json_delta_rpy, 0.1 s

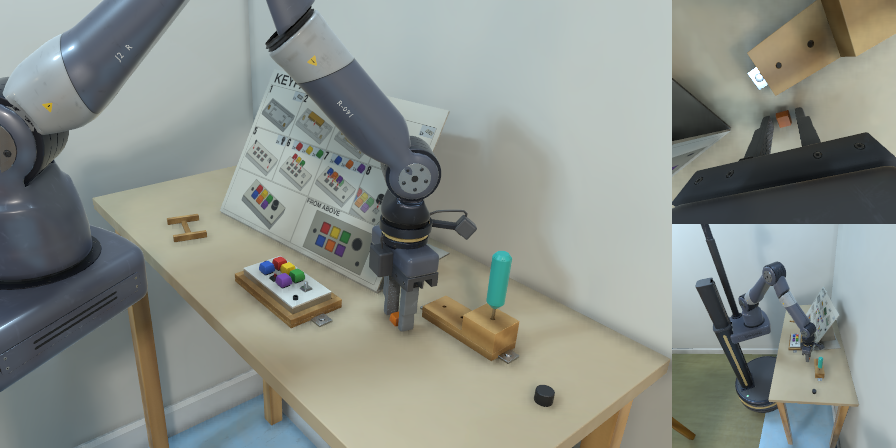R 315 -421 814, 0 1 -100, -64 -77 -1, 34. Camera -389 -670 1308, 81 40 -43, 45 -89 1

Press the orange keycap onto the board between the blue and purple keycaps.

{"arm": {"grip": 0.24}}
